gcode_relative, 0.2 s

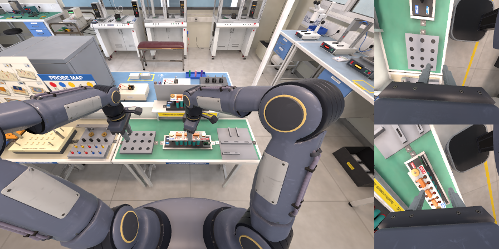R 442 -25 163, 1 1 -100, -93 37 0, 60. L 418 273 186, 0 0 -100, -100 0 0, 30. Base. Head 0 50. Camera 50 1 697, 64 0 -77, 0 -100 0

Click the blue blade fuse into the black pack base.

T1 G91 G1 X-7.3 Y-43.0 Z3.6 A0.0 B0.1 C-6.8 S59.8
